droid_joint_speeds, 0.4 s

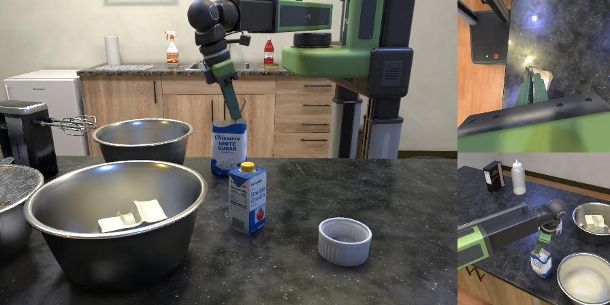R joints -51 155 12 -104 41, 400 506 165, -30 -6 -95, -19 98 0, 6. Torso joints 769. Camera 505 1467 396, -8 -94 -33, -100 9 -1

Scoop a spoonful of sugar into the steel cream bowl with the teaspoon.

[0.00, -0.001, 0.00, 0.00, 0.00, 1.00, -0.017]
